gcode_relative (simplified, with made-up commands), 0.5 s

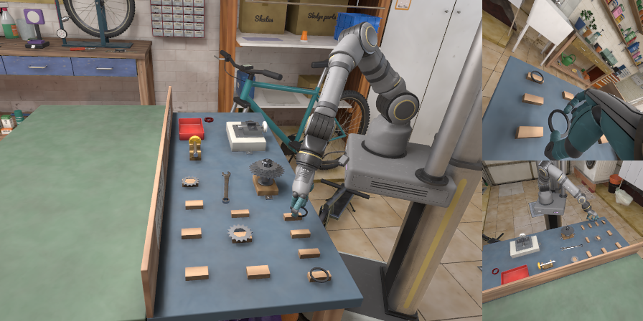R 294 441 879, 1 0 -100, 22 97 0, 22, tips 14 15 91, 14 63 91, 6 37 54. Base. Camera 278 1112 1377, 22 -85 -48, -96 -28 6

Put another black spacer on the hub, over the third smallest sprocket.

G91 G1 X62.0 Y-97.6 Z27.7 A-0.1 B0.2 C-3.8 S7.4
